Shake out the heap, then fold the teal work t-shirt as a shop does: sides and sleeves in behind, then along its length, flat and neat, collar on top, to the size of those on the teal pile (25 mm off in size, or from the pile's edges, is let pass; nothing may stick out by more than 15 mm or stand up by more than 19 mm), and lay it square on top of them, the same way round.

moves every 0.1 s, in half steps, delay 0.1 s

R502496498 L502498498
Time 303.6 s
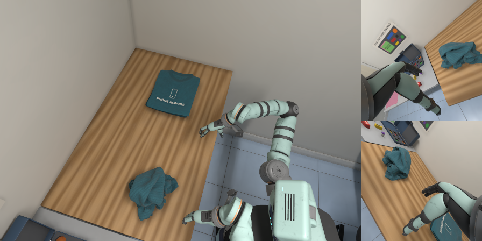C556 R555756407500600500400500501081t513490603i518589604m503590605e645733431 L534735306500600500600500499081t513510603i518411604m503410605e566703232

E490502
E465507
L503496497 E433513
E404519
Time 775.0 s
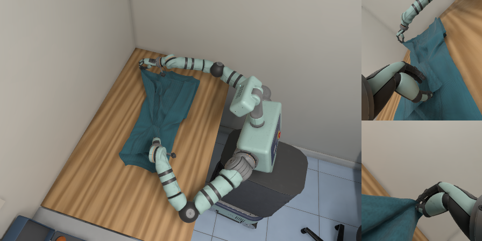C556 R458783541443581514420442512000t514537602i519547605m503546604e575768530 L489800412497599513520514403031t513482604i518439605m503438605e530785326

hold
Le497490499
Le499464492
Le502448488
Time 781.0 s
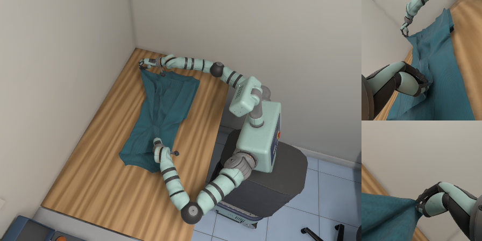C556 R457783541443581514420442512000t514537602i519547605m503546604e575769531 L489805416494598517533518407000t514465603i519453605m503454604e532771321

L499478503
L501486502
L502492499
hold
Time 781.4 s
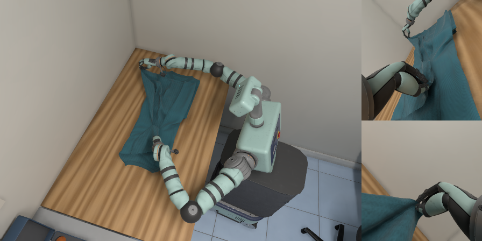C556 R457783541443581514420442512000t514537602i519547605m503546604e575769531 L489801416494598517533518407000t514465603i519453605m503454604e531770322

hold
E500499
E500485
E500462
E500443
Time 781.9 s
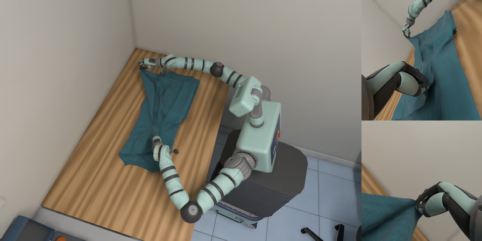C556 R457783541443581514420442512000t514537602i519547605m503546604e575769531 L489801416494598517533518407000t514465603i519453605m503454604e531770322

E500443
hold
hold
hold
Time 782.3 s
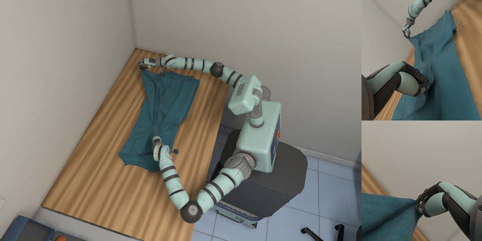C556 R457783541443581514420442512000t514537602i519547605m503546604e575769531 L489801416494598517533518407000t514465603i519453605m503454604e531770322

hold
hold
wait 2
L493476503498498501500
L481454506498494501500
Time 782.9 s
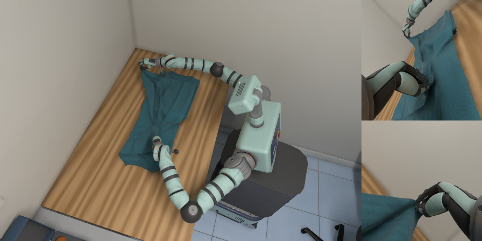C556 R457783541443581514420442512000t514537602i519547605m503546604e575769531 L488801416494598516534517407000t514465603i519453605m503454604e531769323

L477446508500494500500
R504498500 L477446508500494500500
L479446507500494500500
R504496498 L477448508501494502500
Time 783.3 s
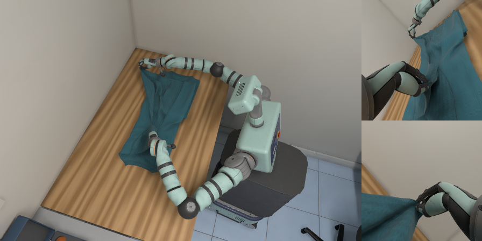C556 R457783542443581514420442512000t514537602i519547605m503546604e575769530 L483791417494599516537517409000t514465603i519453605m503454604e528768326

R504496500 L472454510503494503500
L465460511503494503500
R505498502 L464462511503492503500
L464464511503492503500
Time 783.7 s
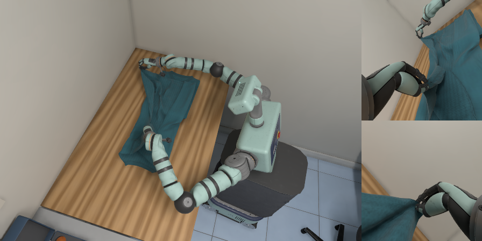C556 R457783542443581514420442512000t514537602i519547605m503546604e575769530 L475780420492598517542519411000t514465603i519453605m503454604e523766333

R507496501 L464464511503492503500
L464462511503494503500
R507496501 L464462511506494504500
L464466511506492504500
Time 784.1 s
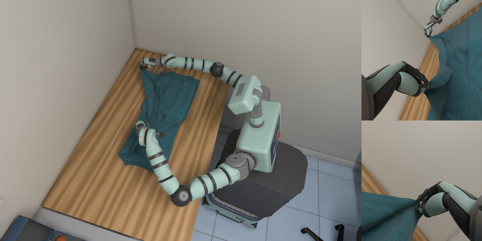C556 R457783542443581514420442512000t514537602i519547605m503546604e575769531 L466773422490598520546522414000t514465603i519453605m503454604e519765340

R505498502 L460474513506492504500
R505498502 L458484514507490506500
R505498502 L455488513507490506500
R506498504 L455486513508490508500
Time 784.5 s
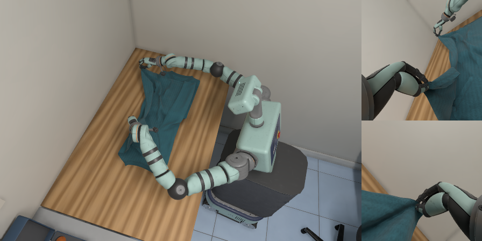C556 R458783543443581514420442512000t514537602i519547605m503546604e575769531 L457768425486596524551527418000t514465603i519453605m503454604e516765346

R506498504 L455486513508490508500
R506498504 L457486512507490506500
R506498504 L458486514507492506500
R506498504 L456490515508490508500
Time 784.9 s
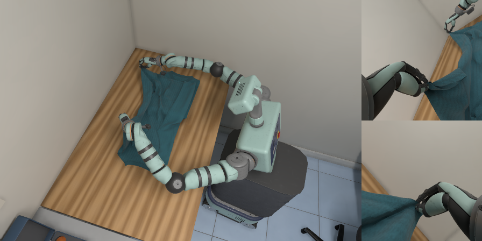C556 R458784545443581514420441512000t514537602i519547605m503546604e575769530 L446766428481594527555534424000t514464603i519453605m503454604e513765354

R507498506 L452498514512488512500
R507498506 L449506513518486516500
R507500506 L448512511519486518500
R507500506 L449512513519486518500
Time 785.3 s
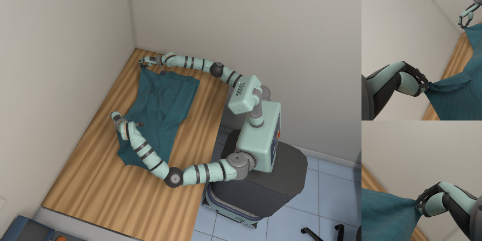C556 R458784547443581514420442512000t514537602i519547605m503546604e575769530 L434766432470589535558546433000t514464603i519453605m503454604e512769359

R505498507 L449512513519486518500
R505498507 L451512512517486519500
R507498506 L459518511516486517500
R508498503 L465522509513486516500
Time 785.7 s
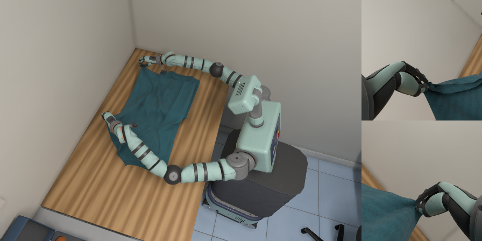C556 R458784549443581514420442512000t514537602i519547605m503546604e575769530 L421770435456579542558561446000t514464603i519453605m503454604e511774365

R507498501 L468522507512486517500
R507500501 L470522506511486515500i498514494
R507500501 L470524506513486514500
R506498504 L473520507511486515500
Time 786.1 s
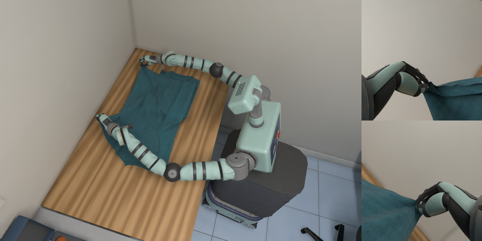C556 R458785550443581514420442512000t514537602i519547605m503546604e574769530 L413775437443570544555572458000t514464603i520453605m503454604e511779371

L487510506507490510500
Li497513495
R508496494 L508496499
hold
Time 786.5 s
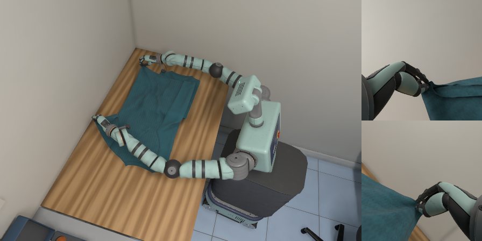C556 R458785551443581514420442512000t514537602i519547605m503546604e574769529 L409778438437564543553577464000t514464603i520453605m503454604e511781373

hold
hold
hold
R507496497
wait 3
R508500499501500502500 L503500497
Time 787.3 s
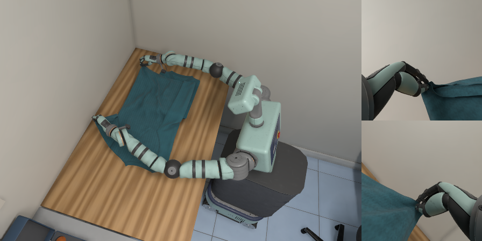C556 R458785551443581514420442512000t514537602i519547605m503546604e574769530 L409778438437564543553577464000t513465603i519454605m503454604e511781373

R506502499500500504500 L499504494
R504504498 L497504493501500502500
R504504498501500502500 L497502493
R504504498502500504500 L499504492
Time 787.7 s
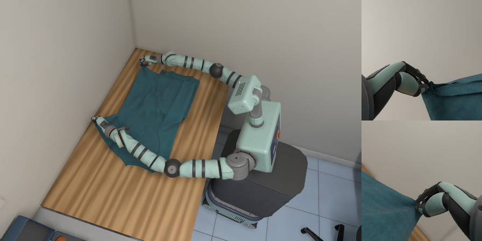C556 R457786551441580514421440512000t514537602i519547605m503546604e574771530 L407779436436564544553577464000t513465603i519454605m503455604e511780375

R504504498 L499504492501500502500
R504504498500500504500 L499504492
R506502498 L499504492
R506502499501502502500 L499502494501500502500
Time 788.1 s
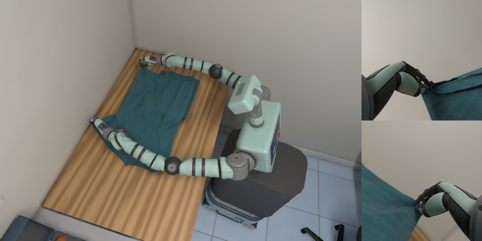C556 R457788552439578514423438511000t514537602i519547605m503546604e574772529 L404781435436563544552578465000t513465603i519454605m503455604e511780379

R506502498502502504500 L499502492
R506502498 L498504490501498502500
R504502498502500504500 L501504493501500502500
R506500498 L507500497
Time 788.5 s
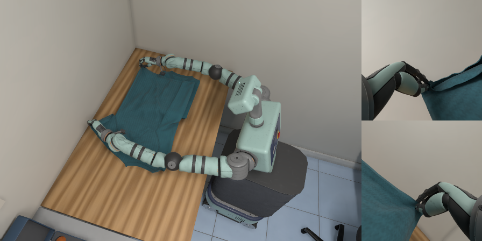C556 R456789552438577515424437512000t514537602i519547605m503546604e574773529 L402783433435562544552578465000t513465603i519454605m503455604e512778383

hold
hold
hold
hold
R508496494
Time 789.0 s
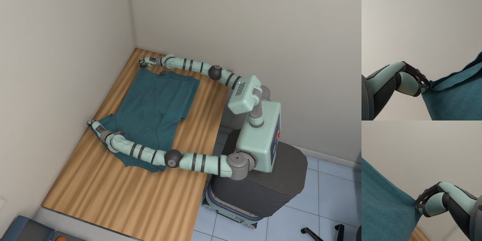C556 R456790553437576515424436511000t514537602i519547605m503546604e573773528 L402783433435562545551579465000t513465603i519454605m503455604e512777385

hold
R510496493
hold
hold
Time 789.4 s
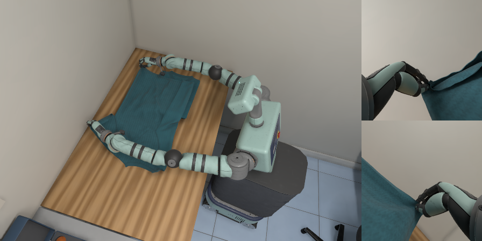C556 R456789552437576515424436511000t514537602i519547605m503546604e574773529 L402783433435562545551579465000t513465603i519454605m503455604e512777385

hold
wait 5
R517486493498500496500 L520478496497502497500
R526476489498500494500 L532464497494504492500
R529470487499500494500 L539466500493506490500e497490447
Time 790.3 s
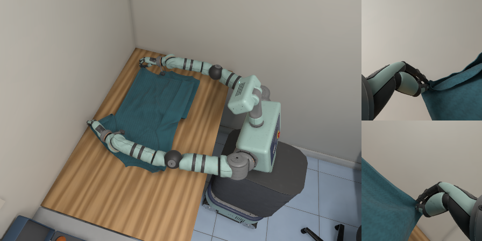C556 R457789552438577515423437512000t514537602i519547605m503546604e575773530 L402782433436563544552578464000t513465603i519454605m503455604e511777382

R530472489499500492500 L539466500493506490500e497480458
R528474490499500492500e512480512 L537464499493506490500e498480470
R526476491499500492500 L537466499493506490500e499482478
R525478493499500492500 L540470496493508490500e502484475
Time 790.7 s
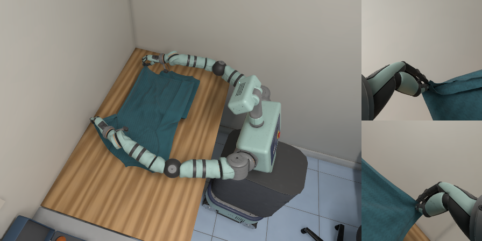C556 R463783550443581514420442512000t514537602i519547605m503546604e580768536 L410774433444571543556571457000t513465603i519454605m503455604e511773369

R527486493499498494500 L544474492493510490500
R525488492499498494500 L546476491492510491500
R525488492499500492500 L546478491492510491500
R525486492497500493500 L544478490492510491500
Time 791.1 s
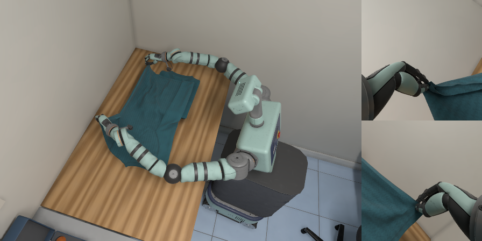C556 R467780549447584514417446512000t514537602i519547605m503546604e583766539 L417770432451576542558564450000t513465603i519454605m503455604e511770363

R525486492498500494500 L544476490492510491500
R525488493499500494500 L544476492492508491500
R525488493499500492500 L544476492492508491500
R523486492499500492500 L542476491492510491500
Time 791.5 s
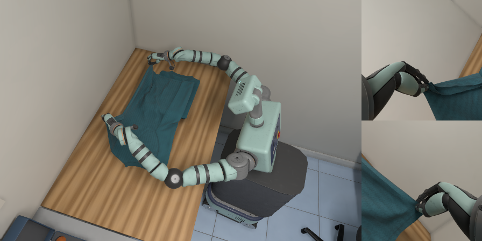C556 R473778548452587513414451513000t514537602i519547605m503546604e587764542 L428766430460583539558556441000t513465603i519454605m503455604e513766355

R523488492499500492500 L542480491492510491500
R524492494499500494500 L542488491492510491500
R523496492498498494500 L542494491492510492500
R524498494498498494500 L544498492493510494500
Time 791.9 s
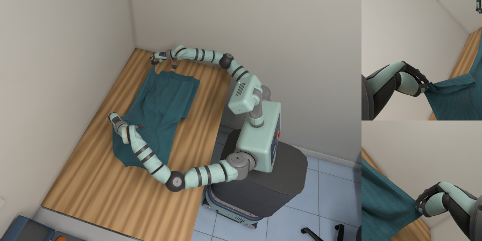C556 R477777546457589512411456513000t514537602i519547605m503546604e590762543 L437763428469588536557548433000t513465603i519454605m503454604e515764350

R525500493498498494500 L544500490493510494500
R525498492498498494500 L541500489493508494500
R523498492498498494500 L542498491493508494500
R523498492498498494500 L542498491493510494500
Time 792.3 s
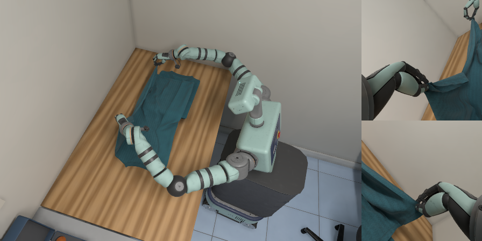C556 R482777545461591510409460512000t514537602i519547605m503546604e594761546 L446764426474591533554542427000t513465603i519454605m503454604e517763345

R524500494498498494500 L542502491493510494500
R524504494 L544508490493508494500
R523508492498498496500 L548516490496508495500
R524510494 L547518488497508497500e514498472
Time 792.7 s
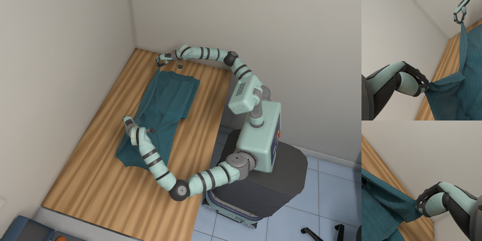C556 R487778543463593508408463512000t514537602i519547605m503546604e597761548 L455766423480593530551536422000t513465603i519454605m503454604e520762339

R523512492499498498500 L545518489497508497500
R522512495499498498500 L545518489497508497500
R522510495498498496500 L545520489497506497500
R524510494 L545520489495506498500
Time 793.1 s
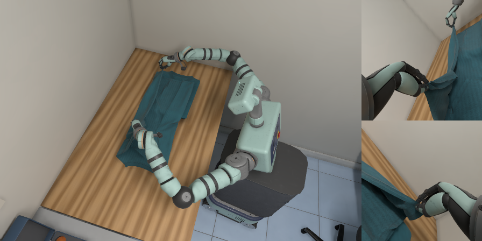C556 R491781542465593507407464511000t514537602i519547605m503546604e600762549 L464770421483594529547534419000t513465603i519454605m503454604e523762333

R523510492 L545520489497508497500
R519512494497500499500 L542524491497506497500
R517516495 L535530491499506498500
R517518495497498499500 L532534493
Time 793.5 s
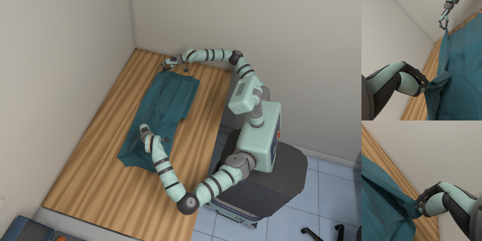C556 R496785541466594506407466511000t514537602i519547605m503546604e605763551 L475777419486595527544531415000t513465603i519454605m503454604e528761326

R515516495 L532536493500504500500
R517514495 L532534493500506500500
R517514495 L532534493499506498500
R516516497 L532534493499506498500
